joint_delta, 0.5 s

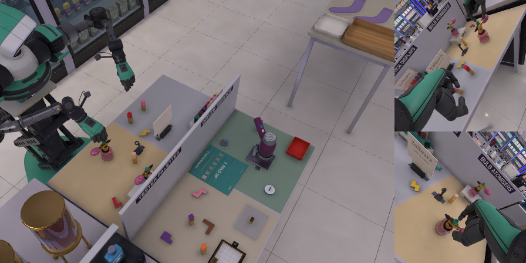R joints 101 33 -84 94 63 -75 55, 594 -51 142, 0 -1 -100, 99 16 -1, 17, tips 16 24 124, 15 69 126, 6 44 74, -10 40 66, -22 39 59. L joints 107 85 -90 122 90 -60 9, 468 274 134, 0 0 -100, -87 49 0, 13, tips 17 -27 106, 17 -67 107, 7 -44 74, -10 -40 66, -21 -39 60. Torso joints 225. Base. Camera 1459 -640 1397, -32 54 -78, 84 54 3

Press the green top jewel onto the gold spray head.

R491512498526491498514499t500501500i500499500m500500500r500500500l500500500 L500498500498500500500501t500501501i500500500m500500500r500500500l500500500
